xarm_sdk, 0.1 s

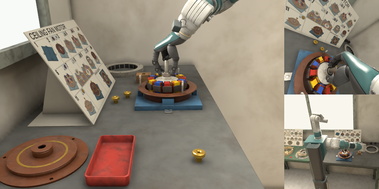R 460 -178 100, -4 -8 -100, 86 -50 0, 27, tips 14 25 124, 24 66 126, 7 67 126, -10 43 56, -22 42 50. Base. Camera 488 688 332, 6 -94 -34, -100 -5 -4
arm.set_servo_cartesian([460.5, -177.9, 99.5, 179.7, 5.2, 59.8])
arm.set_gripper_position(241)
arm.move_thumb(14.3, 24.6, 124.5)
arm.move_index(24.2, 66.1, 125.5)
arm.move_middle(6.8, 67.5, 125.5)
arm.move_ring(-9.8, 42.9, 56.1)
arm.move_little(-21.9, 42.0, 50.5)
base.move(0.0, 0.0, 0.0)

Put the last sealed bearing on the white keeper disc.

arm.set_servo_cartesian([460.6, -178.1, 99.2, 179.7, 5.2, 59.8])
arm.set_gripper_position(262)
arm.move_thumb(14.4, 23.0, 124.6)
arm.move_index(24.1, 67.9, 125.5)
arm.move_middle(6.8, 69.2, 125.6)
arm.move_ring(-10.0, 42.3, 56.0)
arm.move_little(-21.3, 41.2, 50.8)
base.move(-0.1, 0.1, 0.0)
